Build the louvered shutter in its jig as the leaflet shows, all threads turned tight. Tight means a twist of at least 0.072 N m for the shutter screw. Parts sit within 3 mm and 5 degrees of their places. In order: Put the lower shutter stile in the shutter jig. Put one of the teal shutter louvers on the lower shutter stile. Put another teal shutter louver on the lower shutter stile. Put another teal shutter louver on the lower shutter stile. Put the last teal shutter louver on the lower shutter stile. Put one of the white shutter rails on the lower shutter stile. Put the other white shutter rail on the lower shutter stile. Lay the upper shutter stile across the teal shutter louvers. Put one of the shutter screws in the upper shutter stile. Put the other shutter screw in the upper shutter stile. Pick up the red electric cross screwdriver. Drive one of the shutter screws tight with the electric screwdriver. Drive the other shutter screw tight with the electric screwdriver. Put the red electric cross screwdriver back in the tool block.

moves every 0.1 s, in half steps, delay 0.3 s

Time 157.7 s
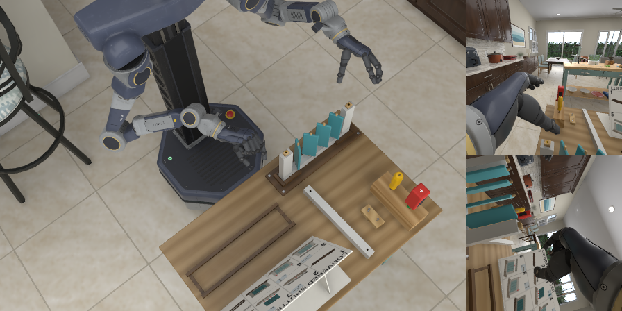C565 R487882416540563433586450505030t515516624i515578625m507543574r490540566l479539559e371892447 L568858470503563422417544533096t515512623i521394624m504394625r487393622l472396602e507889565

R466466454528516485500
R464468454526516483500
R463470452526516483500
R461470452526516483500
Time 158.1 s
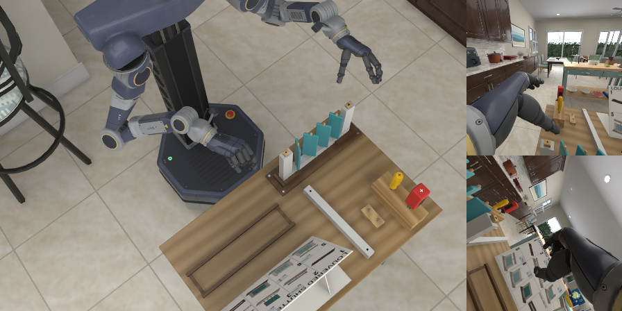C565 R480875406540571442579442483030t515516624i515578625m507543574r490540566l479539559e371892448 L568858470503563422417544533096t515512623i521394624m504394625r487393622l472396602e508889565

R459472454526516483500
R457474453526514481500
R455474453524514478500
R453476453524514478500
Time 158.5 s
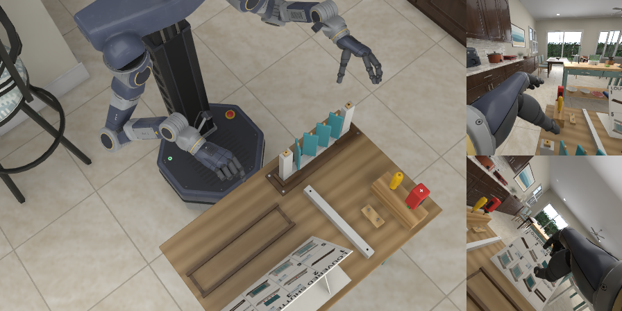C565 R472868395543577453568438462030t515516624i515578625m507543574r490540566l479539559e371891446 L568858470503563422417544533096t515512623i521394624m504394625r487393622l472396602e508889565

R450478455524514478500
R450480457524514478500e482490500
R448482458524514478500e480490502
R446484462523514476500e485496509
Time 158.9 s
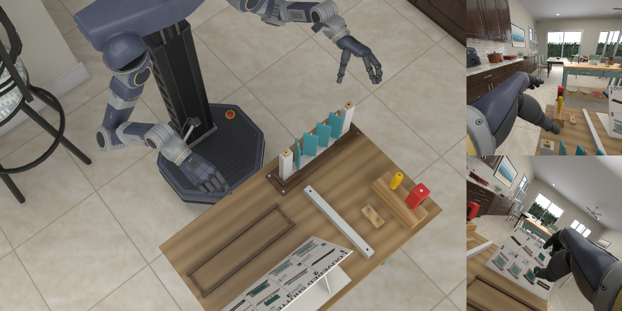C565 R463863385551578463553438443030t515516624i515578625m507543574r490540566l479539559e368890444 L568858470503563422417544533096t515512623i521394624m504394625r487393622l472396602e508889565

R445488464523514476500e491500513
R449492469523512476500
R454494475523512476500
R466496482523514476500
